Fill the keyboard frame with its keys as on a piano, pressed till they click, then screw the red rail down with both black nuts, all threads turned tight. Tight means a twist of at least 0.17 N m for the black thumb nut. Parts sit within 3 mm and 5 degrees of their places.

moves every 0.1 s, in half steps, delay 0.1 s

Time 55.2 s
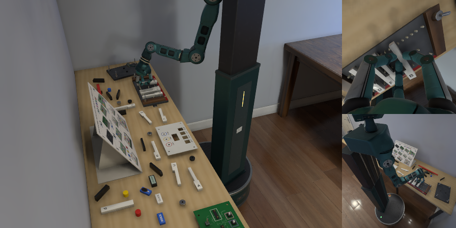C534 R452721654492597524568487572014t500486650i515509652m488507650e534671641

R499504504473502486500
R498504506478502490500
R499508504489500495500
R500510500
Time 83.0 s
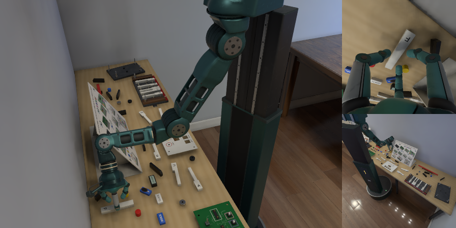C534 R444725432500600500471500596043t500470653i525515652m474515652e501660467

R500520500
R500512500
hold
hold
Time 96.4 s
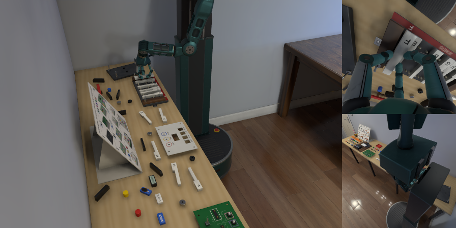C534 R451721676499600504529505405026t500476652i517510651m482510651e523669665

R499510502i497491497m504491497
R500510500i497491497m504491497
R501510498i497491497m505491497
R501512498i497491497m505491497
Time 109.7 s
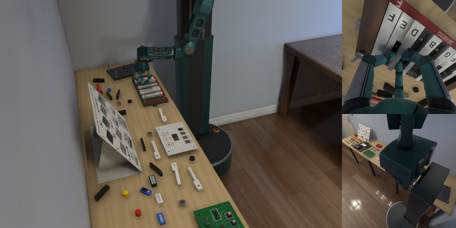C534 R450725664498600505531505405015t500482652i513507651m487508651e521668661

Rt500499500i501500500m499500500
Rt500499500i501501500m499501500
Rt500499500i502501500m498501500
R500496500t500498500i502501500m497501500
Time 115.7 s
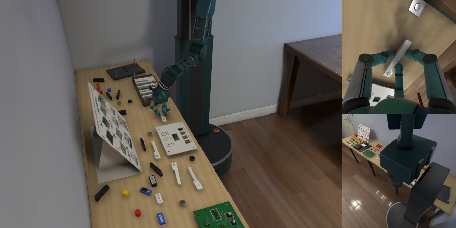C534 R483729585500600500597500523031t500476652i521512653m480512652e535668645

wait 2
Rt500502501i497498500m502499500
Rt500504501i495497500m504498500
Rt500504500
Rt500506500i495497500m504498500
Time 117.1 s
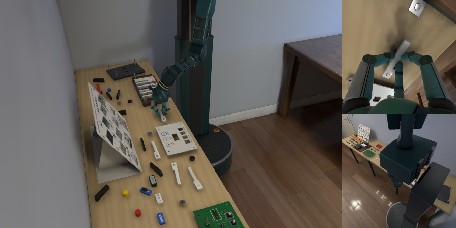C534 R483728584499600500597501523014t500481652i512507651m488507650e535668645

R493430509500522500500
R488440515500546500500
R483458522500570500500
R484474527500580500500
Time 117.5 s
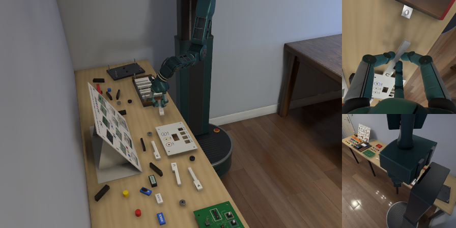C534 R481716586499600500600501505014t500481652i512507650m488507650e534668643

R488484530502582501500
R493488531502582501500
R498488531499580502500
R505488535489572509500
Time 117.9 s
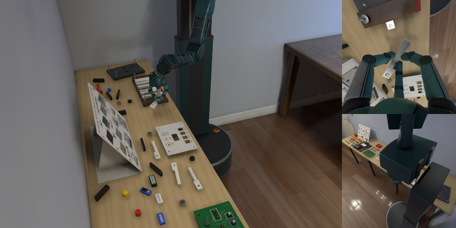C534 R479712593499600500585501448014t500481652i512507650m488507650e530665638

R511488536476564520500
R519492536460556526500
R522492533449552527500
R522492527445554520500
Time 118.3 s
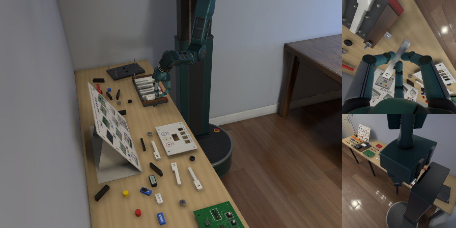C534 R480709599484598485551496414014t500481652i512507650m488507650e535669646

R519494520445556510500
R515496514446558500500
R511498511446560491500
R510498509450562484500
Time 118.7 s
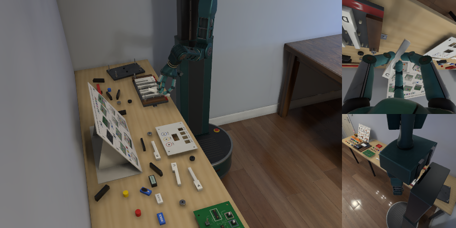C534 R484707603463584459515462409014t500481652i511507650m489507650e545672662

R511498507454562477500
R507498504457562474500
R505498504458564470500
R503498503461562467500
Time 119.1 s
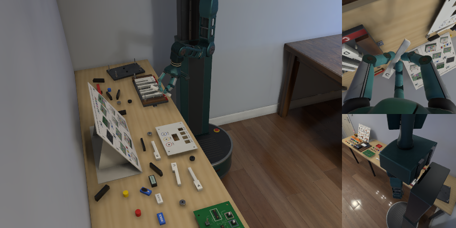C534 R486707605454574451469435431014t500481652i511507650m489507650e549673668

R501496502464562463500
R501496502467562460500
R499496502470562459500
R496498501475562456500
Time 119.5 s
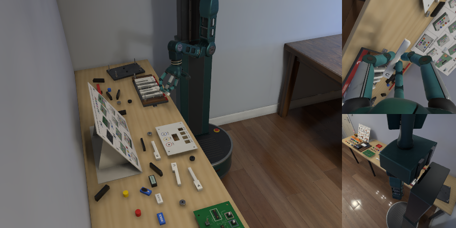C534 R487706605451574454428436473014t500481652i511507650m489507650e549673668

R493498502478562452500
R489498503483562450500
R484498504487560449500
R479498507496558447500
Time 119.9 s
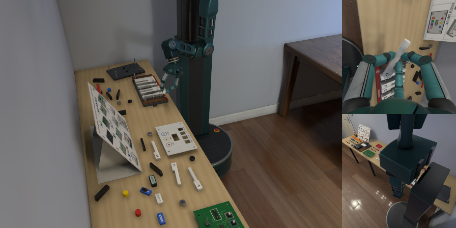C534 R485706606459583463409464521013t500481652i511507650m489507650e545673665

R472500511503558445500
R460502518510560447500
R449504527516560450500
R441508540522562456500
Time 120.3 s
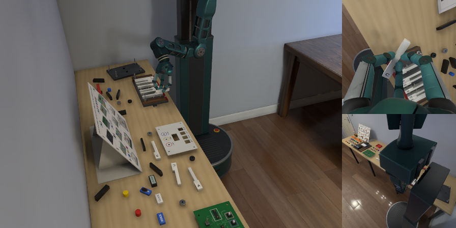C534 R480706609481596477420498559013t500481652i511507650m489507650e533671660

R439516548523562461500
R450540546515556477500
R464558540504550493500
R482556526502534501500
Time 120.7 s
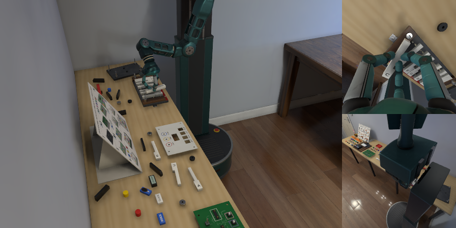C534 R468711618503600494454506588013t500481652i511507650m489507650e520667658

R494542515501518502500
R498524506
R498510501
R498502499499500502500
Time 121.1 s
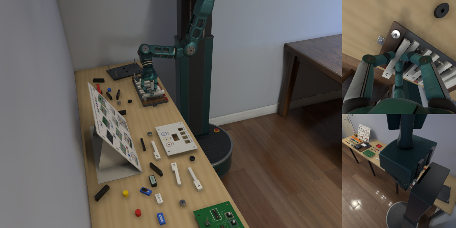C534 R466720622502600495469506595013t500481652i511507650m489507650e522668660

hold
hold
R500500500498500499500
R496500499
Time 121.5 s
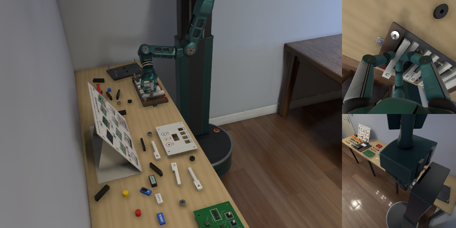C534 R465720622501600494470506595013t500481652i511507650m489507650e522668660

R494502498498500499500
R497502497
R499506498
R498510499
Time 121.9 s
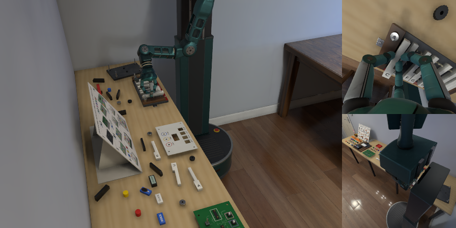C534 R465721622502600493470507595013t500481652i511507650m489507650e522668660

R500512500
R500510500
R500512500
R500510500
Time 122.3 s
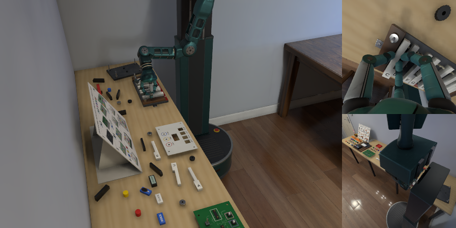C534 R465723622502600493470507595013t500481652i511507650m489507650e522668660

hold
R500502500
R500500500501500498500
hold
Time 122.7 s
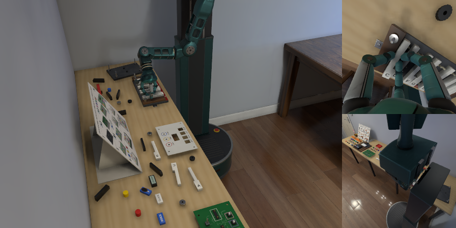C534 R465724622502600493470507595013t500481652i511506650m489507650e522668660

hold
Rt500509497i493496497m506496497
Rt500503499i498499499m502499499
Rt500499500i501500500m499500500
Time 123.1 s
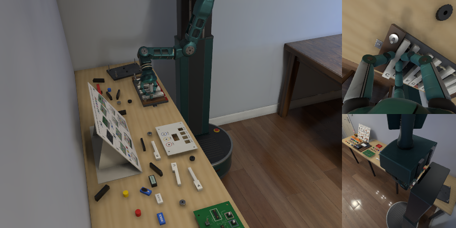C534 R465724622503600493470508595013t500481652i511506650m489507650e521668660

Ri501501500m499501500
R500498500t500498500i501501500m498501500
R499494502t500498500i502501500m498501500
R499494502t500497500i503501500m498501500
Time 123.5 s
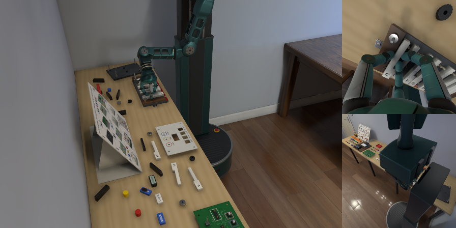C534 R465723622503600493470508595018t500479653i513507651m487508650e521668660

hold
Rt500500499i504502501m497502501
Ri504502501m496502501
R500496500i504502501m496502502
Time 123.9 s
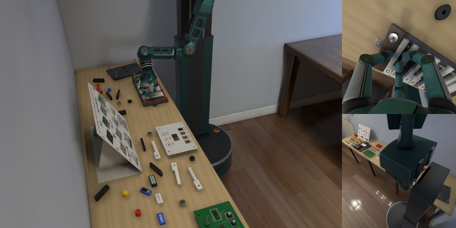C534 R464723622503600493470508595023t500476653i516509651m485509650e521668660

R500484500i503502501m497502501
R502474499t500499501
R511478491496500499500m498501501
R521488485494500498500
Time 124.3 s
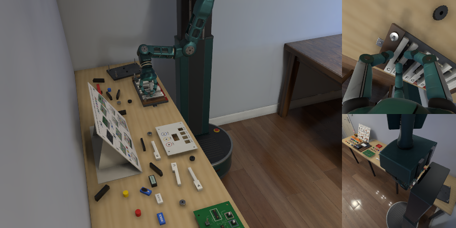C534 R465720622502600493470508595028t500477652i519511652m481511652e521668660

R523494484494500498500
R521500485496500499500
R513508491
R503514497498500499500
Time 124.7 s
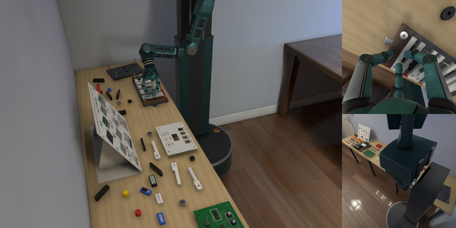C534 R469718618503599489470511595030t500476653i520511652m480512653e524669660

R500516500
R499516502
R499516502
R500516500
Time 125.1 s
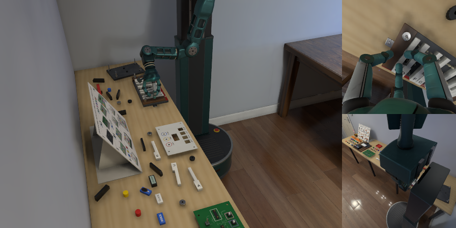C534 R469721618504599488470512594030t500476653i520511652m480512653e525669661

R500516500
R500520500
R500520500i501501501
hold
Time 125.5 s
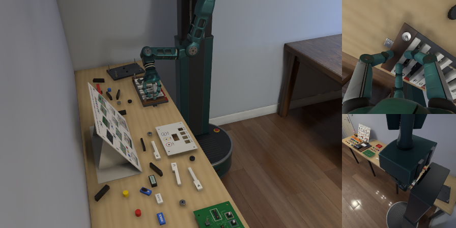C534 R469722618503599488470512595030t500476653i520511652m480512652e525669661

hold
R502494499500498500500
R506468493500496500500i502501502
R521444477499486502500
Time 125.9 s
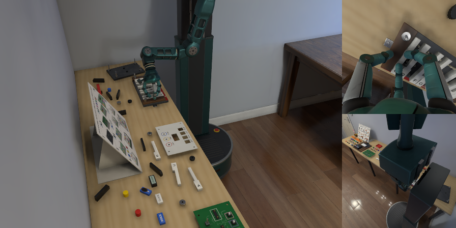C534 R470722618503599489469511595030t500476653i520512652m480512652e525669661

R542436462503474505500i499500500
R571450437504458507500
R594470414504444507500
R604482402504436509500
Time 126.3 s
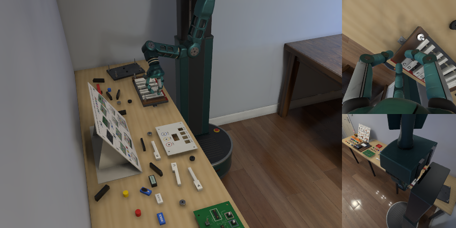C534 R478711610502600491452509587031t500476653i521512653m479512653e527669658

R604486400504436509500
R604492402501436511500
R604496402499436510500
R606498401497434510500
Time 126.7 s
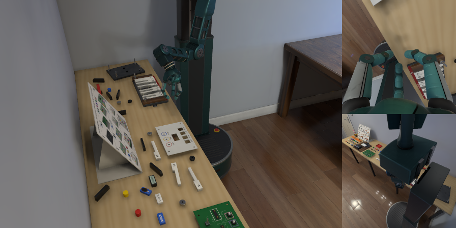C534 R500708589497600494418501557031t500476653i520512653m479512653e531669649

R604502402495436509500
R593508411496442507500
R579512424495450505500
R556514447495464503500
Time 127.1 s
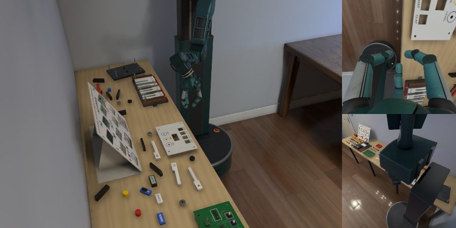C534 R521708569493599490401494514031t500476653i520512653m480512653e535665636

R536516468497478503500
R517510484498490501500
R505504495
hold
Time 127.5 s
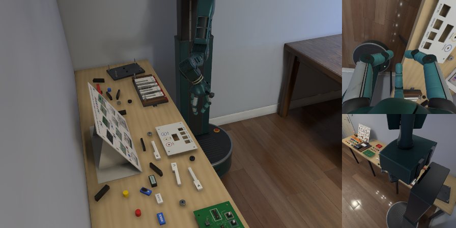C534 R530711561492599487400492496031t500476653i520512653m480512653e537663630

hold
B502500500
B509500500
B519500500
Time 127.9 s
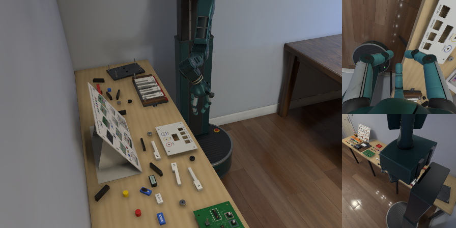C534 R530711561493599487400492496031t500476653i520512653m480512653e537663630

B529500500
B538500500
B547500501
B554500501
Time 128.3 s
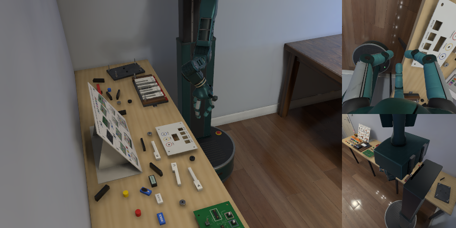C534 R534711551493599486400492496031t500476653i520512653m480512653e541663619

B559500501
B564500501
B568500501
B570500501
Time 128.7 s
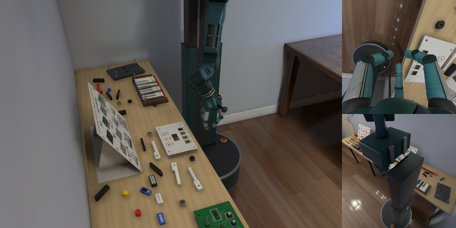C534 R542711527493599486400492495031t500476653i520512653m480512653e548663596

B570500501
B569500502
B566500502
B561500501
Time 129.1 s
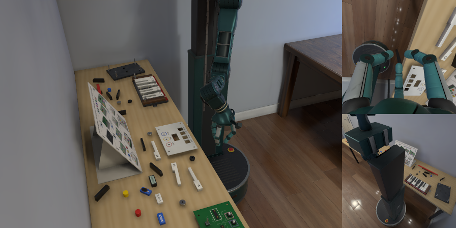C534 R552711498493599487400492495031t500476653i520512653m480512653e558663567

B556500501
B549500501
B541500501
B532500501
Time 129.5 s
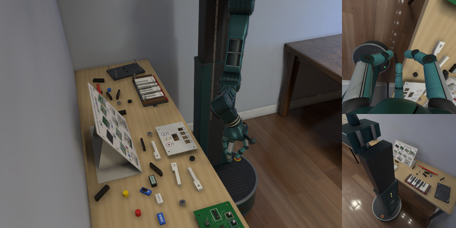C534 R560712475493599487400492495031t500476653i520512653m480512653e566663544

B522500500
B513500500
B504500498
B500500491
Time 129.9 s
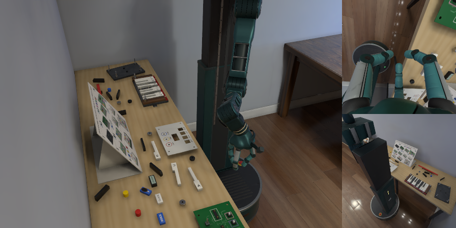C534 R564712465493599487400492495031t500476653i520512653m480512653e569663535

B499500479
B500500467
R499500498 B500500456
B500500447
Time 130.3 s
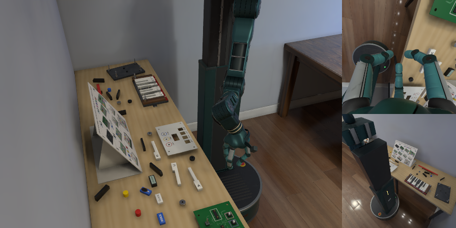C534 R557711467492599487400492500031t500476653i520512653m480512653e566663535

R498500499 B500500438
B500500431
B500500426
R499500502 B500500422
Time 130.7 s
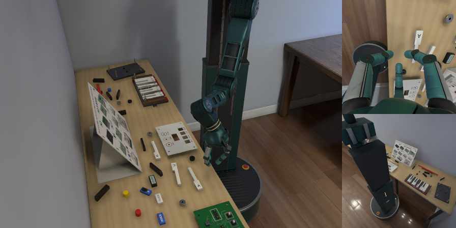C534 R535711471490599489402492518031t500476653i520512653m480512653e556663537

B500500420
B500500420
B500500422
B500500426
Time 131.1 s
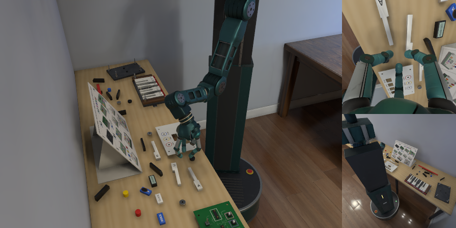C534 R508711484488599491409492540031t500476653i520512653m480512653e544663543

B500500430
B500500437
B500500445
B500500455
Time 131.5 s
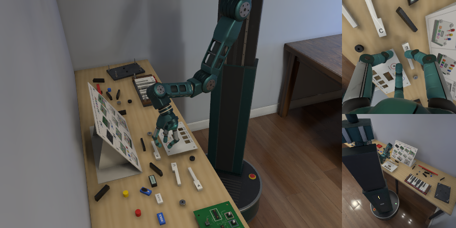C534 R487711500486599494419492558031t500476653i520512653m480512653e535663550

B500500466
R501500498 B500500477
B500500489
R503500497
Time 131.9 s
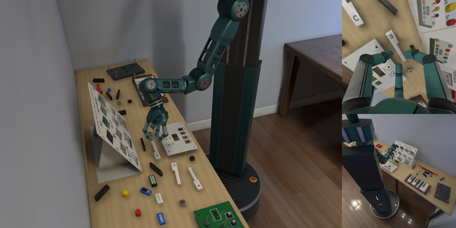C534 R478711510486599495426492566031t500476653i520512653m480512653e531663555

hold
hold
hold
hold
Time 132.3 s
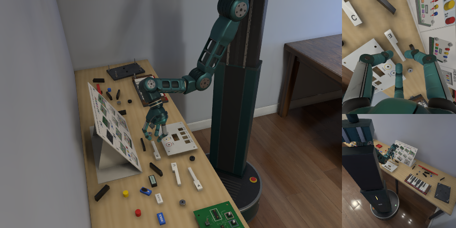C534 R478711510485599496426492567031t500476653i520512653m480512653e531663555

R492524492
R486548484500502500500
R487564486
R492566492
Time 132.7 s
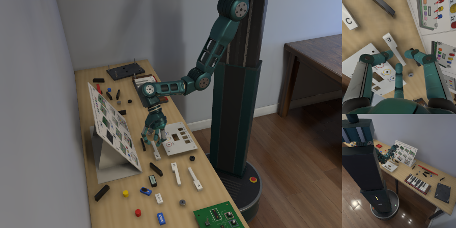C534 R476718508486599496426492567031t500476653i520512653m480512653e530662554

R497550497
R500526500
R498510499
R496508501
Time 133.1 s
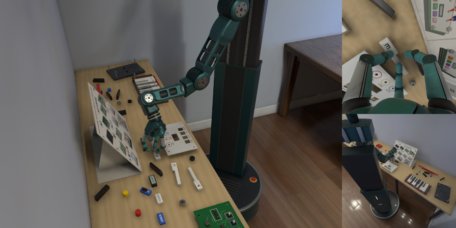C534 R475726507485599495426492567030t500477652i520512653m480512653e528661553

R490508497
R485508496
R483508495
R484508498
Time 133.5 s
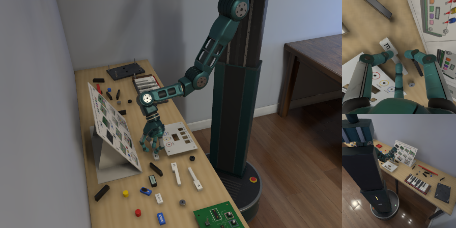C534 R473726507486599495426493567030t500477652i520512653m480512653e526660552

R486508498
R490506497
R494498498
R496488501500500500500
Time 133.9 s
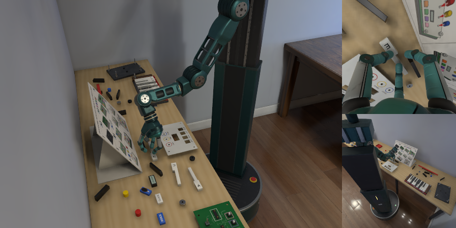C534 R472726506486599496426493567030t500477652i520512653m480512653e524659551

R505480505502500492500
R513478512504500485500
R517482515505500483500
R515490514507500483500
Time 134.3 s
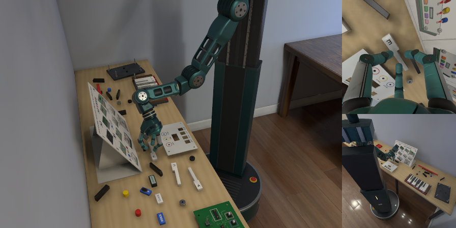C534 R473723508493600497426497567031t500476653i520512653m479512653e523658551

R510496509505500489500
R503498503502500494500
hold
hold
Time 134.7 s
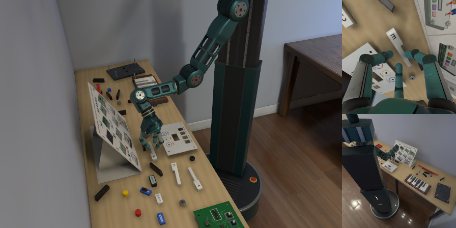C534 R475722510500600500426500567031t500476653i520512653m479512653e521656551

hold
R500508500
R499520502
R499526502
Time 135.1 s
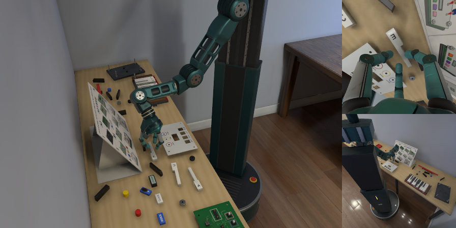C534 R475723510500600500426500567031t500476653i520512653m479512653e521656551

R498528501500502500500
R500526500
R500522500
R500512500
